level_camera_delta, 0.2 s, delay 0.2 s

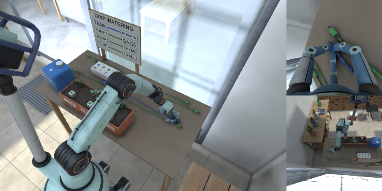R 213 1060 673, 62 70 -35, -61 71 34, 11, tips 0 -16 147, 11 0 143, -12 2 144. Base. Camera 1855, 0 77 64, 100 0 0

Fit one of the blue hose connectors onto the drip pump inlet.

R501461501501501499489t500503498i482496490m518495490 B500500500
